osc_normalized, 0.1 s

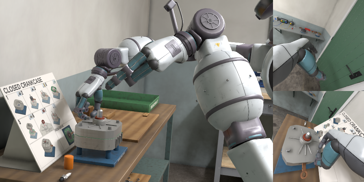R 790 28 983, 0 0 -100, 43 90 0, 10, tips 25 37 134, 27 80 136, 8 55 93. L 531 589 1232, 79 5 -61, 9 -100 4, 68, tips 21 2 153, 21 -118 155, 9 -54 93. Base. Camera 272 1553 1380, 21 -96 -17, -97 -23 7

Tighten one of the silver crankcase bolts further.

[0.000, 0.000, 0.000, 0.000, 0.000, 0.219, 0.83, 0.000, 0.000, 0.000, 0.000, 0.000, 0.000, 0.000, 0.000, 0.000, 0.000, 0.000, 0.000, 0.000, 0.000, 0.000, -0.14, 0.000, 0.000, 0.000, 0.000, 0.000, 0.000, 0.000, 0.000, 0.000, 0.000, 0.000, 0.000]
